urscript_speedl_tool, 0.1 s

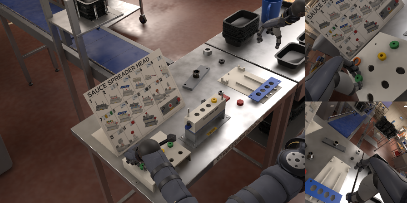R 445 824 1290, 0 100 0, -67 0 74, 70, tips 15 4 125, 24 89 126, 6 89 126, -10 41 66, -21 39 60. L -129 1005 789, 0 100 0, 55 0 -84, 17, tips 15 -30 124, 24 -62 126, 6 -62 125, -10 -40 65, -21 -39 59. Base. Camera 1070, -6 66 75, 100 9 0

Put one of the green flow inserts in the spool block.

speedl(in_tool([0.000, 0.000, 0.000, 0.00, 0.00, 0.00]), a=5) # right
rq_move(67) # right
set_thumb([0.000, 0.000, 0.000]) # right
set_index([0.000, 0.000, 0.000]) # right
set_middle([0.000, 0.000, 0.000]) # right
set_ring([0.000, 0.000, 0.000]) # right
set_little([0.000, 0.000, 0.000]) # right
speedl(in_tool([0.000, 0.000, -0.059, 0.00, 0.00, 0.00]), a=5) # left
rq_move(250) # left
set_thumb([0.000, 0.000, 0.000]) # left
set_index([0.001, 0.013, -0.003]) # left
set_middle([0.000, 0.000, 0.000]) # left
set_ring([0.000, 0.000, -0.016]) # left
set_little([0.005, -0.005, -0.013]) # left
set_base([0.000, 0.000, 0.00])
